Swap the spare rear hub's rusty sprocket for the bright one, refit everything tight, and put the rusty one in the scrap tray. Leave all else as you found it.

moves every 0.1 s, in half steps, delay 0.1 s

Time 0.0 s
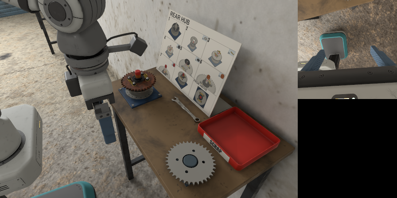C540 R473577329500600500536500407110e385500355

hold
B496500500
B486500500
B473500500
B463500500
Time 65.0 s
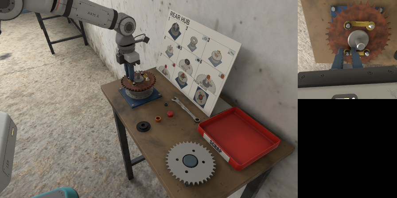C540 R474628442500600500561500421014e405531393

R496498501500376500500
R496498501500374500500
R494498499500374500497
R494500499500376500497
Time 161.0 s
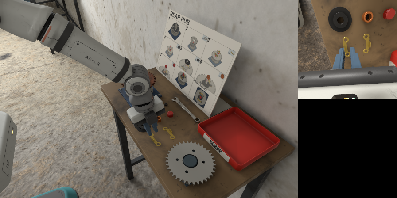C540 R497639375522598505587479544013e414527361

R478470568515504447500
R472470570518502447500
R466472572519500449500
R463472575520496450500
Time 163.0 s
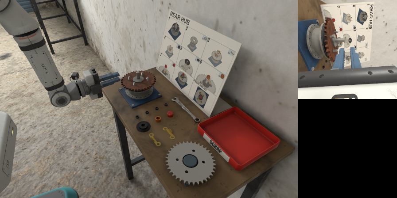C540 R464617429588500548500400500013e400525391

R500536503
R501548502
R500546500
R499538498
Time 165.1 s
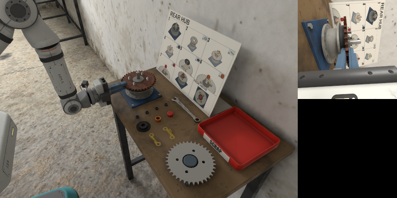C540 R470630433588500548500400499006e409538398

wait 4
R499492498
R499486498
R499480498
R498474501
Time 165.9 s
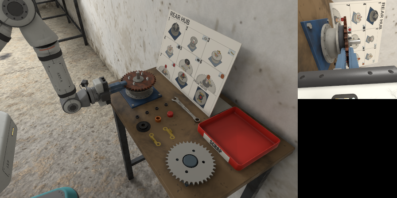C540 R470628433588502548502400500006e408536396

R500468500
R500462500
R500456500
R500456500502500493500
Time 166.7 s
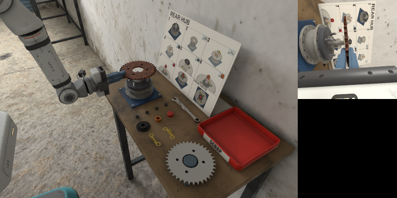C540 R471615432587500549500400499006e401525390

R559460449506502495500
R573458434503508498500
R579462422500512500500
R583470417496514505500
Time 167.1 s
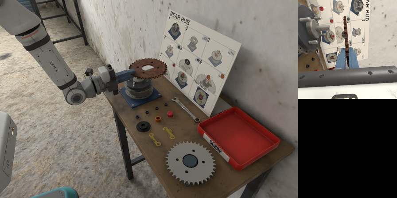C540 R484608421589499546500400498006e402523381

R587478413493516510500
R586482411491518512500
R586486411492520516500
R587490413493520520500
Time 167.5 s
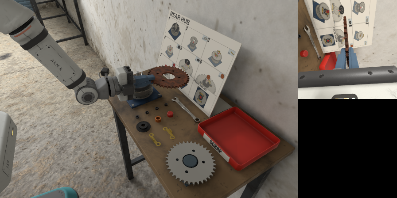C540 R502605403593511535510401504006e402519370

R590490416492520523500
R591492421493518528500
R594492428495516531500
R597492436497516532500
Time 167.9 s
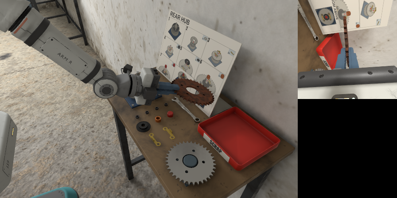C540 R524604384591537520536407508006e404519361

R598492448498516531500
R599492459500514530500
R599494469499516528500
R600496474497518527500
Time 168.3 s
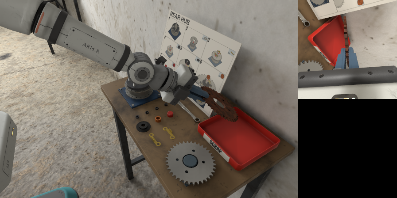C540 R544604375580560508560420504006e415528360

R595500480498520521500
R587506483499524516500
R573516491498530511500
R561526495499534506500
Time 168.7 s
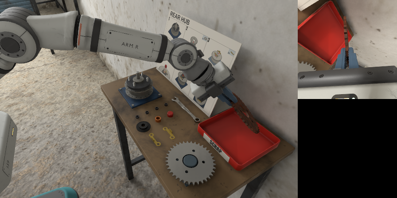C540 R561605371570571496571430496006e427543361

R542530499502532503500
R524526502506526501500
R508514504503514498500
R502502503
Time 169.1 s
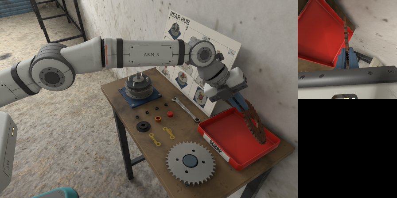C540 R568612370564574482571433479006e438567366

hold
R500494500499500498500
hold
hold
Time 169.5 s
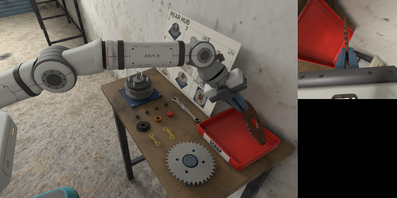C540 R568612370564575482571433479006e439568366

hold
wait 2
R500492500
hold
hold
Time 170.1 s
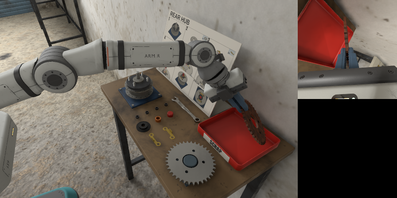C540 R568612370564574482571433479006e439568366

hold
R504512502
R505528504
R502538503
R500530500
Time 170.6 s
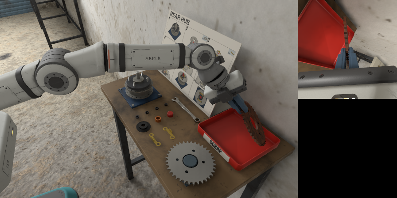C540 R569616370564574482571433479006e439571366

R497520500
R500514500
R500508500
R500504500498500501510
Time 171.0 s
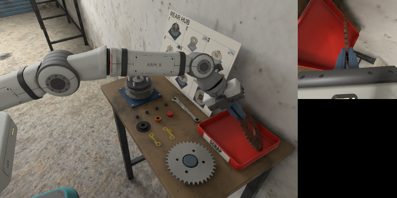C540 R569622371564574482571433479006e440572367

R499500498498500501508
R500502500
hold
R500498500500500500510
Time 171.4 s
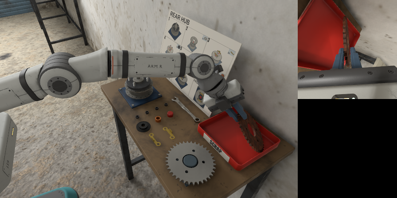C540 R569623371564575482572433479014e440573367

R500502500
R499506498500500500519
R497510500
R494514502499500498507
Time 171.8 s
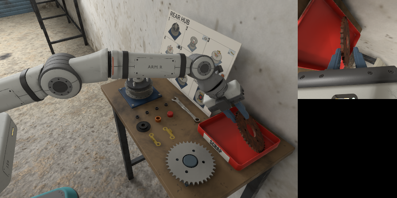C540 R569623371564575482572434479034e440574367

R490518503
R490524503
R490526503
R490528503
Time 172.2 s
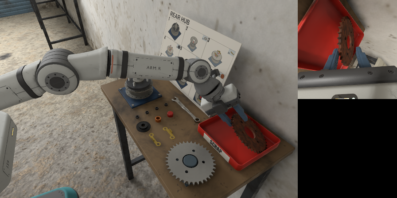C540 R567628371564574481571433480041e439570367

R490530503
R490532503
R490532503
R491532502
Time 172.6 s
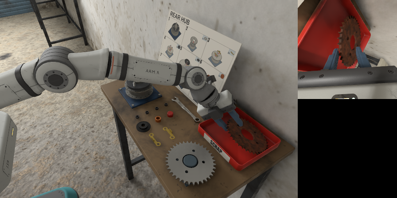C540 R566634372564574481571433480041e439569367

R494532502
R496530501
R497518502
hold
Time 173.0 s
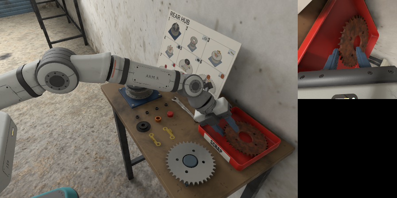C540 R564641372564574481572433480041e439570368

hold
hold
R494496499
R488496501
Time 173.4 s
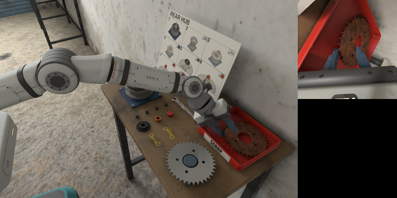C540 R564642372564574481572433480041e439570368

R484496505
R482498506
R484496505
R484492505
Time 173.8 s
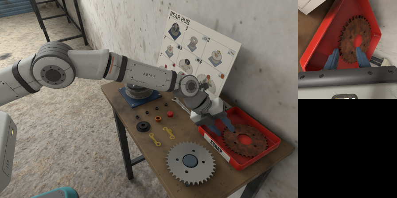C540 R561642373565574481571433480041e438566368

R485474503
R485456503
R482440503
R482436503502498499473
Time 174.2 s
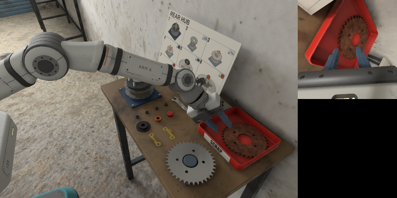C540 R558635374565574481571433480041e435560369

R483452500501480492500
R481474491500460483500
R471490477501452477500
R455494463502456476500
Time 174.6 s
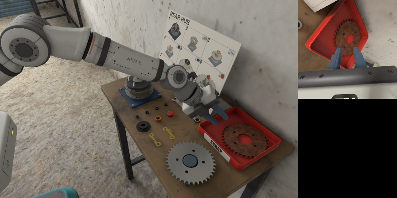C540 R554627373573568494568427493025e430548365

R440498450505460476500
R430502439508462474500
R425502431509466468500
R419500431509468466500
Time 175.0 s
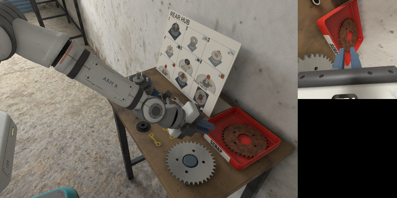C540 R539627360583551522551414508014e422535349

R417498432511470464500
R416496433511472462500
R415496436513478460500
R418498439514482462500
